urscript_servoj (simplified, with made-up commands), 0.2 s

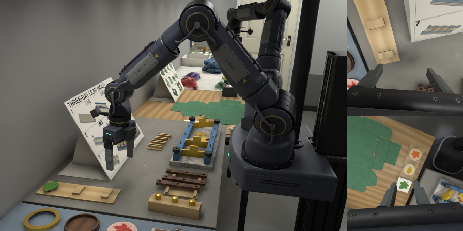R joints -68 -14 -121 73 -23 83 99, 203 -642 313, 0 0 -100, -42 91 0, 36. L joints -8 42 -14 91 -14 47 -9, 514 226 102, 0 0 -100, -29 -96 0, 96. Torso joints 589. Base. Camera 187 1147 570, 16 -94 -31, -98 -18 3
right: servoj([-1.1828, -0.2364, -2.1130, 1.2704, -0.3995, 1.4515, 1.7251])
right: rq_move(172)
left: servoj([-0.1427, 0.7351, -0.2482, 1.5963, -0.2484, 0.8227, -0.1636])
left: rq_move(32)
set_torso([0.589])
set_base([0.000, 0.000, 0.0000])

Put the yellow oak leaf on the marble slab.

left: servoj([-0.0758, 0.7734, -0.3045, 1.5024, -0.1794, 0.8444, -0.0441])
set_base([0.000, 0.000, 0.0005])
